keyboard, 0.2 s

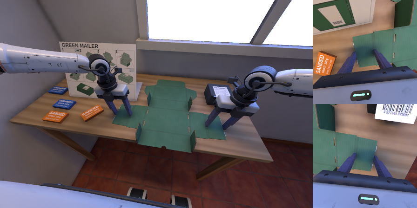R 283 430 263, -7 100 1, 98 7 -16, 70. L -176 428 339, 8 100 -2, 98 -8 -16, 70. Base. Head 8 47. Camera 1245, 0 73 68, 100 0 0

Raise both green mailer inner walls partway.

R> a2 r8 x1 L> d1 r8 x1
